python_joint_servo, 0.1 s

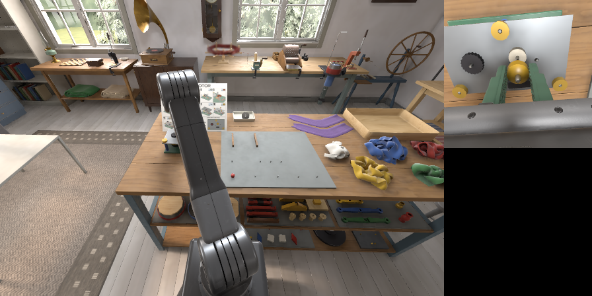R joints -25 57 43 0 80 24, 706 229 144, 0 0 -100, 2 -100 0, 28. Torso joints 430. Base. Head 3 41. Camera -83 5 679, 75 3 -66, 5 -100 0
arm.servo_j([-0.436, 1.003, 0.751, -0.002, 1.388, 0.418])
arm.gripper.move(0.028)
torso.move(0.430)
base.move(0.000, 0.000, 0.000)
head.move(0.045, 0.720)

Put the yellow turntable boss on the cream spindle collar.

arm.servo_j([-0.436, 1.027, 0.780, -0.002, 1.334, 0.418])
arm.gripper.move(0.000)
head.move(0.043, 0.721)
